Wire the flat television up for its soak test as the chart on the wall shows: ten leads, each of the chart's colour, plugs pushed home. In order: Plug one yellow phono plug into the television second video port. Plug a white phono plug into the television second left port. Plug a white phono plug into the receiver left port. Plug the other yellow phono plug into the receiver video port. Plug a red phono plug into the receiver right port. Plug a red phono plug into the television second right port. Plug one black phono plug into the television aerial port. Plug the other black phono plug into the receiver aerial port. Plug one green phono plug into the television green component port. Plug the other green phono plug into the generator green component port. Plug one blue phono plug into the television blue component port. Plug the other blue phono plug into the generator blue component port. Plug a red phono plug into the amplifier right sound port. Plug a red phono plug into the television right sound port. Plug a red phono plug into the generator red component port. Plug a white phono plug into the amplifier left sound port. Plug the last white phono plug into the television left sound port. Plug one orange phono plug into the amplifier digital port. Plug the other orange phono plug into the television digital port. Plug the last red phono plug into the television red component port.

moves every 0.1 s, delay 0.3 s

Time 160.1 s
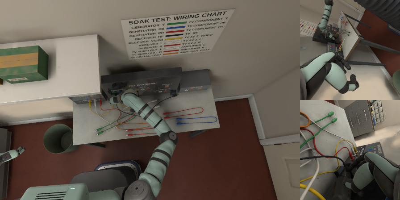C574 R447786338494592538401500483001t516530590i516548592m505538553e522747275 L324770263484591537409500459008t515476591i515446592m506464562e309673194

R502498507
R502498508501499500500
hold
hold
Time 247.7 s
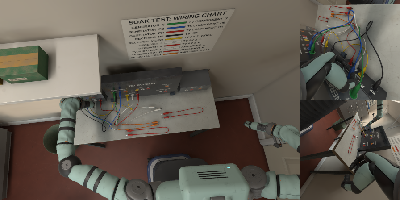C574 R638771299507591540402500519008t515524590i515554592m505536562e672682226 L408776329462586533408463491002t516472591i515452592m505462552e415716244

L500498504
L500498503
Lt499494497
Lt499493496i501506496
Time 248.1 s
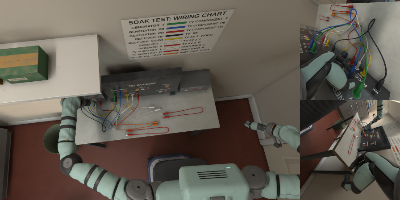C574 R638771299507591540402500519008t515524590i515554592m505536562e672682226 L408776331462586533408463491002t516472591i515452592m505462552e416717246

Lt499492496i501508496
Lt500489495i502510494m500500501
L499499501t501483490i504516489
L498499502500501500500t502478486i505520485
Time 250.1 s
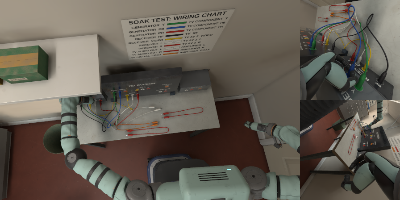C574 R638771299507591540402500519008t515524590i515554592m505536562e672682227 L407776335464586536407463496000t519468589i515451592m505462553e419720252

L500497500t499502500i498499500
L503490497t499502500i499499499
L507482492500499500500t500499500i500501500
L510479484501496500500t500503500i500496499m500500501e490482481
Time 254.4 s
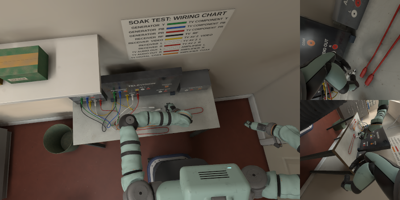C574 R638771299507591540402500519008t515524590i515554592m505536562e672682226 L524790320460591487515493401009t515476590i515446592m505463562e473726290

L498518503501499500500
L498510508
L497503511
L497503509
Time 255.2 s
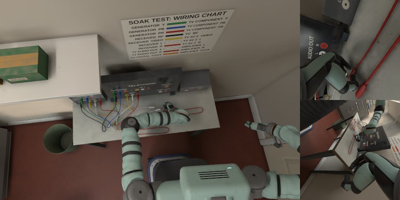C574 R638771299507591540402500519008t515524590i515554592m505536562e672682226 L522801324461591487516493402009t515476590i515446592m505463562e475733289

Lt500497500i500501501
Lt500495500i500503501
hold
Li500504501
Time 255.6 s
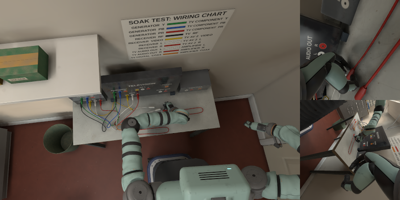C574 R638771299507591540402500519008t515524590i515554592m505536562e672682226 L522802325461591488516494402008t515476590i515447590m505463562e475734288

Lt500498500
Lt500501499i500501500
Lt500498498i500504498m500500498
Lt500494497i501506497m500500497
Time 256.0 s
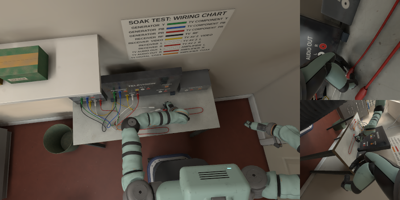C574 R638771299507591540402500519008t515524590i515554592m505536562e672682226 L522802325461591488516494402003t515472591i515449591m505463562e475734289

L499500498t501493497i501507497
L499492498t501493497i501507497m500500497
L499484498i501508497m500500497
L499481498t500496498i501505498
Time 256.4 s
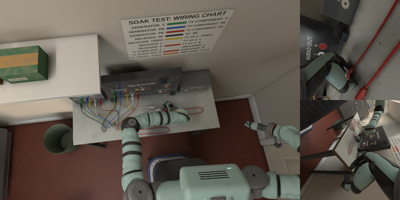C574 R638771299507591540402500519008t515524590i515554592m505536562e672682226 L522802325461591488516494402002t515472590i515450590m505463561e475734289

L500482498t500498499i501503499m500500497
L500488499
Lm500500498
Lm500499498
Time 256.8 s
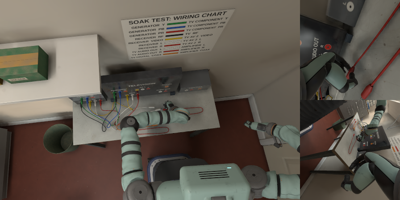C574 R638771299507591540402500519008t515524590i515554592m505536562e672682226 L522797325461591487516493402001t515471590i515451591m506463557e474731289

hold
L499499499500501500500
L502497500500504500500
L506496501500507499500
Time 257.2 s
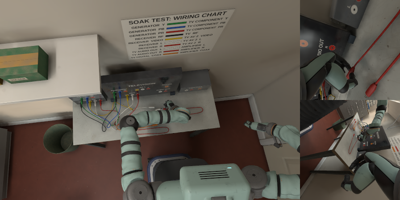C574 R638771299507591540402500519008t515524590i515554592m505536562e672682226 L522794325461591487516493402002t515471590i516451591m506463554e474729290

L509495502500512499500
L511494503501515499500
L513494504501516499500
L514495504501517499500
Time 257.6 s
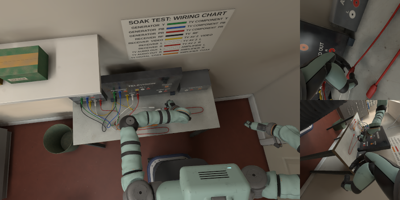C574 R638771299507591540402500519008t515524590i515554592m505536562e672682226 L524793326461591490508493401002t515471590i516451591m506462554e473729290

L514495504501518499500
L514495504500518499500i500504498
L515496504500517498500t500497500
L515498504501517498500
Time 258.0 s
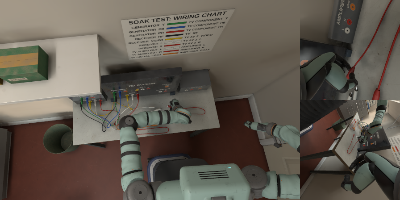C574 R638771299507591540402500519008t515524590i515554592m505536562e672682226 L530792328460592502482494402002t515471590i516451591m506462554e473729290

L515498505501518499500t501496499i501505498
L515498505500518499500t501495498
L516498504500517498500t501494498i501506497m500500499
L515499504501517498500t500493497i501507496
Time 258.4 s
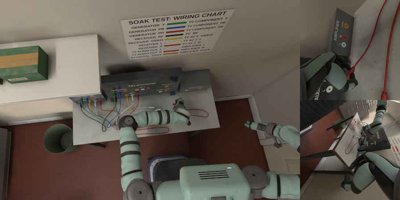C574 R638771299507591540402500519008t515524590i515554592m505536562e672682226 L538791331463592512457495410002t515472590i515451591m506462554e472729290

L515499505501517498500t501493497
L515498504500517499500i502508496
L514498504500517499500t501492496
L514499505501518498500t500493497
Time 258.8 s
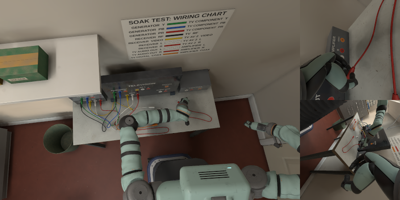C574 R638771299507591540402500519008t515524590i515554592m505536562e672682226 L545791334469593522434496425002t515471590i515451591m506462553e473729290

L514499504501518498500
L514499504500517499500t500492497i500508495
L514499504500517499500t501494498i500507496e509492504
L514499504500518499500
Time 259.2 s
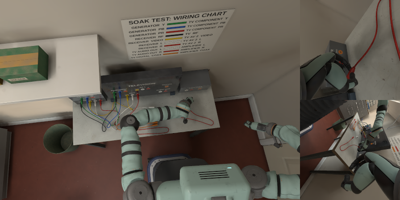C574 R638771299507591540402500519008t515524590i515554592m505536562e672682226 L552791336478593530416497446001t515471590i517452591m506462553e474728290

L514499505501517499500t501493497
L513499505501516498500t501492497i502508496
L511501507500515498500i502508495
L508503511500512499500
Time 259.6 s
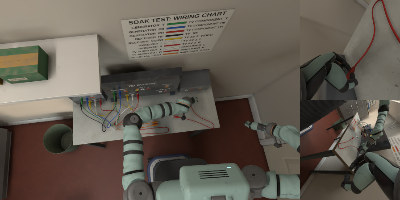C574 R638771299507591540402500519008t515524590i515554592m505536562e672682226 L559791339487593535405498470002t515471590i515452591m506462553e478725292

L504504514501507500500
L499503515
L497501509
hold
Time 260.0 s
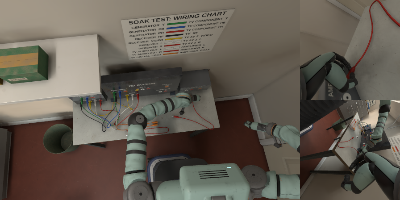C574 R638771299507591540402500519008t515524590i515554592m505536562e672682226 L565793344496593536401500489001t515471590i517452591m506462553e484724292

Lt501494497
Lt501497499i500505497
Li499504497
Lt500497499m500500501
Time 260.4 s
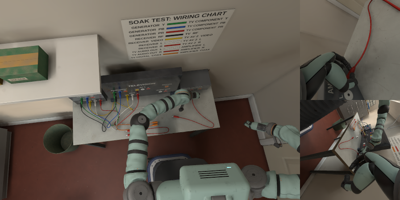C574 R638771299507591540402500519008t515524590i515554592m505536562e672682226 L564794347496593537400500490001t515471591i517452592m506462553e486727292

L500498499500500499500i500504498
L501498501
L501498503
L500498504
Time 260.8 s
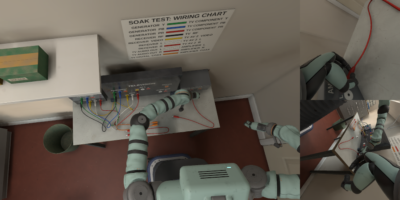C574 R638771299507591540402500519008t515524590i515554592m505536562e672682226 L564794347496593537400500490002t516472591i515452591m506462553e486727292

L499498503
L498498503
L499498502
L499498501
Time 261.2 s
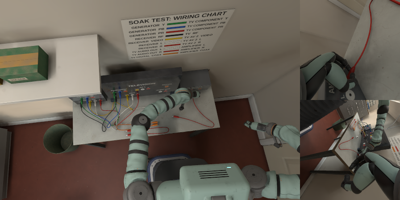C574 R638771299507591540402500519008t515524590i515554592m505536562e672682226 L565794349497593537400501490002t516472591i515451591m506462554e488728291

Li501505497
Lt500495498
Lt500494498i501506497m500500499
L498498500t500489495i502511494m500501500
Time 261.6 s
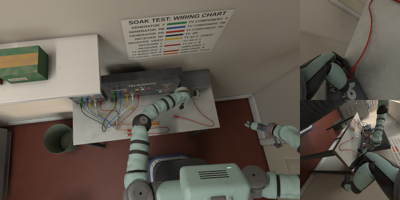C574 R638771299507591540402500519008t515524590i515554592m505536562e672682226 L565794350497593537400500490002t516472591i515451591m506462554e489728291

L498497501501500500500t502483490i504516488
L498497502t502479487i504520485
L498498502501501500500i503520484m500499500
L497498503m500499499
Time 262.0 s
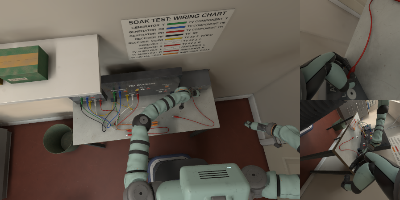C574 R638771299507591540402500519008t515524590i515554592m505536562e672682226 L565794350497593537400500490001t516471591i517452591m506463553e489728291

L496498503t502479486
L497498502501501500500
L496498503
L496498504501501500500
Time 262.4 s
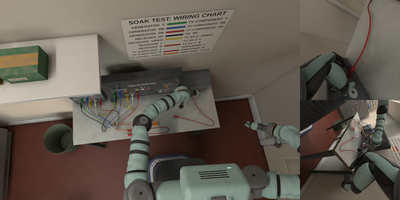C574 R638771299507591540402500519008t515524590i515554592m505536562e672682226 L565794351497593538400500492001t516471591i516452591m506462553e489729291

L496498505
L496499506501500500500
L495499507501500500500
L495498507501501500500
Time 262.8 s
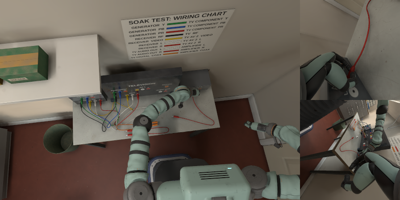C574 R638771299507591540402500519008t515524590i515554592m505536562e672682226 L565793352498592539400500494001t517470590i516452591m506462553e489730291

L495498508t499480488
L495499506501500500500
Lt499479486i504520486
hold
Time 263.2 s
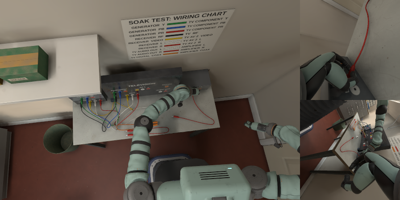C574 R638771299507591540402500519008t515524590i515554592m505536562e672682226 L565794354499592540400500495001t519470590i516452591m506462553e490731290

hold
L496499503t499489494i502511494
L496499500t500501500i500501500
Li500499500
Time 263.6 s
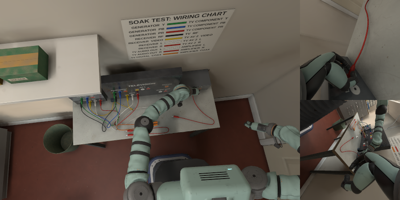C574 R638771299507591540402500519008t515524590i515554592m505536562e672682226 L565794354499592540400500496000t519470590i516451592m506462553e491732290

L497497500t500502500
L498490496t500503500i500499499
L499482491t500501500i501501499e492483504
L498480482500496500500t500503500i500497499e488473505
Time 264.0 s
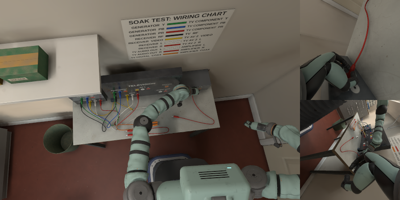C574 R638771299507591540402500519008t515524590i515554592m505536562e672682226 L564793354498591540400500495002t519471590i515449592m506462553e490731290

L497485474500492500500t498503500m500501504e486471505
L494493475500488500500t497503500i499497500m500500505e488479503
L490499480499484500500t496502500m500500505e489492501
L489500483499482500500t497501501m500500505e490502499
